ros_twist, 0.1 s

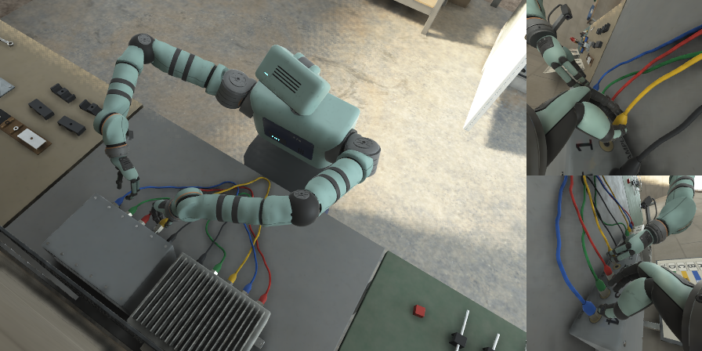R 567 -312 101, 47 -7 -88, 15 99 0, 34, tips 13 16 105, 20 63 105, 5 62 105. L 568 -174 55, 26 -1 -96, 6 100 0, 14, tips 12 -24 104, 20 -50 106, 5 -50 105. Base. Camera 877 270 1141, -49 -22 -85, -54 84 9

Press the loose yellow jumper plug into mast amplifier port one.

right_twist: {linear: {x: 0.000, y: 0.000, z: 0.000}, angular: {x: 0.00, y: 0.00, z: 0.00}}
right_gripper: {position: 0.034}
right_thumb: {thumb_x: 0.000, thumb_y: 0.000, thumb_z: 0.000}
right_index: {index_x: 0.000, index_y: 0.000, index_z: 0.000}
right_middle: {middle_x: 0.000, middle_y: 0.000, middle_z: 0.000}
left_twist: {linear: {x: 0.020, y: 0.004, z: 0.007}, angular: {x: 0.00, y: 0.00, z: 0.00}}
left_gripper: {position: 0.000}
left_thumb: {thumb_x: 0.000, thumb_y: 0.000, thumb_z: 0.000}
left_index: {index_x: 0.000, index_y: 0.000, index_z: 0.000}
left_middle: {middle_x: 0.000, middle_y: 0.000, middle_z: 0.000}
cmd_vel: {linear: {x: 0.000, y: 0.000}, angular: {z: 0.00}}
